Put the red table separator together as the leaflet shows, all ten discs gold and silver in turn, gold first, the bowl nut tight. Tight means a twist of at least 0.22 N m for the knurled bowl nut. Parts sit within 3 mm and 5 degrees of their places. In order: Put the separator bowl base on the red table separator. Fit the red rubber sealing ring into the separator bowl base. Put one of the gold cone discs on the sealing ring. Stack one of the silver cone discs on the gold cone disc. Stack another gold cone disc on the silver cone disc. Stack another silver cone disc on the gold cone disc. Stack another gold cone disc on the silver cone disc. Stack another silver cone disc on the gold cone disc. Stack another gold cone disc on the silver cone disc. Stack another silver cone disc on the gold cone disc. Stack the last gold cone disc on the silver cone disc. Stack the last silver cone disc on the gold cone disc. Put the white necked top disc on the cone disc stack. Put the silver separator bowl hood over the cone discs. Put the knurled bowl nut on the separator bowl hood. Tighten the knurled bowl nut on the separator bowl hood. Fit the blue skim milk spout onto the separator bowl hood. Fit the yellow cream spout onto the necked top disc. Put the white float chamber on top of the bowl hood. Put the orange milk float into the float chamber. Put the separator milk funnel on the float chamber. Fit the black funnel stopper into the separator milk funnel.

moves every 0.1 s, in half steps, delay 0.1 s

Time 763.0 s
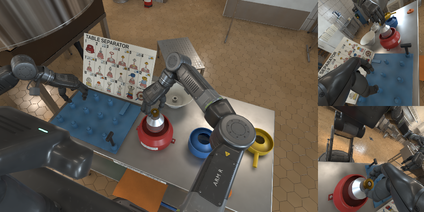C553 R498655361500600499412500453028t514525624i524567625m506568625r490540565l478539558e551611307 L413655378500600500407500463042t515482625i523425626m506425625r490460566l478461559e331622324

R501498497501606502500t503511497r500500497e575480431
R500498496501606502500t504513497i499493498m500496498r500500497l500500498
R500498496501598502500t504514496m500495498r500500497l500500498e543444447
R499498498501586502500t504516496i499491498m499494498l500500498
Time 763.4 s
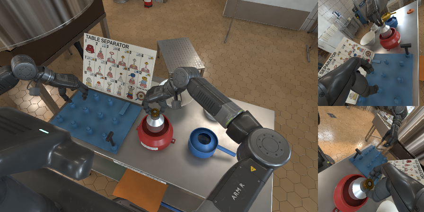C553 R498655361501600499404501529027t513525624i524567625m506567624r490540560l479540554e565607294 L414655378500600501407500463042t515482625i523425626m506425625r490460566l478461559e331622324

R499498498502576499500r500501498l500501498
R499498498502572499500m500493498
R501498497500572500500
R501498497500572500500t504515497i498491498m500495499r499501499l500501499e489474505
